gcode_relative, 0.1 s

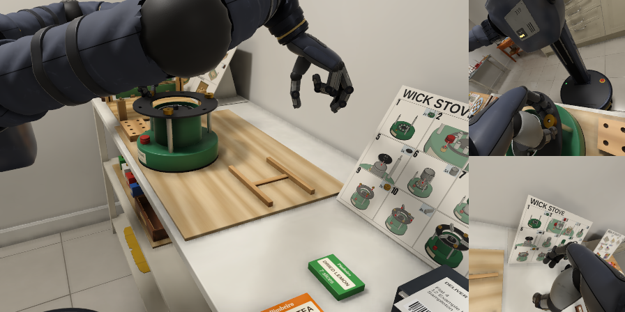R 610 -331 261, 0 1 -100, 77 -64 0, 56, tips 15 11 124, 24 82 125, 6 82 126, -10 40 66, -21 39 60. L 452 167 182, -2 0 -100, 79 61 -1, 19, tips 15 -29 124, 25 -64 126, 6 -63 125, -10 -42 56, -22 -42 51. Base. Camera 103 -832 479, 49 76 -43, 85 -53 2

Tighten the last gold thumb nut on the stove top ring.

T2 G91 G1 X-0.5 Y0.4 Z0.1 A0.1 B0.0 C10.6 S23.7
T2 M100 (thumb) -0.2 1.6 0.1
T2 M100 (index) 0.2 -1.6 0.2
T2 M100 (middle) 0.0 -2.0 0.2
